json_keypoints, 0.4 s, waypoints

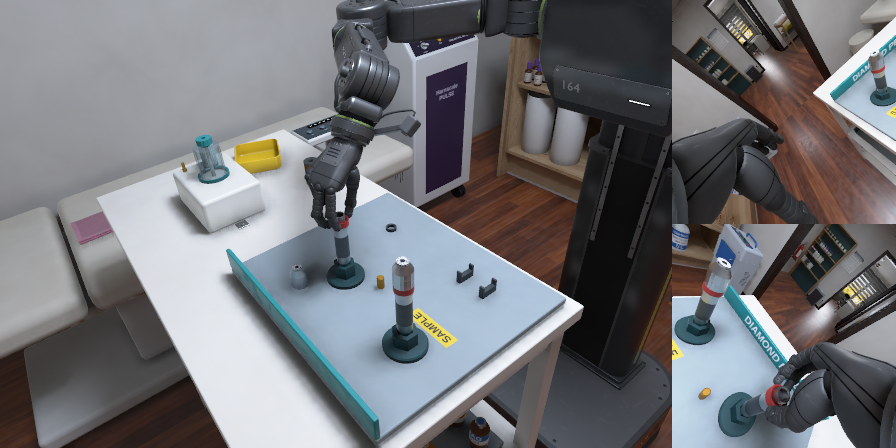R 590 -119 135, 2 -3 -100, 97 25 1, 23, tips 12 20 105, 21 56 105, 5 57 105, -8 36 47, -18 35 43. L 482 303 244, 0 0 -100, -100 0 0, 81, tips 13 10 103, 18 -89 104, 3 -89 105, -11 -90 102, -24 -88 86. Base. Camera 898 385 540, -42 -70 -58, -82 57 -10
{"right": {"points": [587.8, -115.5, 254.8, 568.9, -124.6, 134.7, 610.8, -114.0, 135.1], "thumb": [12.4, 20.4, 104.5], "index": [20.8, 55.6, 105.0], "middle": [4.7, 56.9, 105.2], "ring": [-8.1, 35.5, 47.1], "little": [-18.3, 35.1, 42.7]}, "left": {"points": [482.4, 302.8, 364.3, 431.9, 302.6, 244.4, 532.5, 302.7, 244.2], "thumb": [12.6, 10.3, 103.3], "index": [17.8, -89.0, 104.3], "middle": [3.3, -89.5, 105.3], "ring": [-10.6, -90.1, 102.1], "little": [-23.6, -87.9, 85.7]}, "base": [0.0, 0.0, 0.000]}

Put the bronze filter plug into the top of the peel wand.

{"right": {"points": [566.1, -79.9, 249.9, 544.6, -82.1, 128.5, 601.1, -82.5, 131.7], "thumb": [12.4, 14.3, 104.5], "index": [20.7, 63.5, 105.0], "middle": [4.7, 63.8, 105.1], "ring": [-8.1, 34.5, 52.1], "little": [-18.3, 33.1, 47.7]}, "left": {"points": [482.3, 302.6, 364.5, 431.8, 302.4, 244.6, 532.4, 302.5, 244.4]}, "base": [0.0, -0.2, 0.000]}
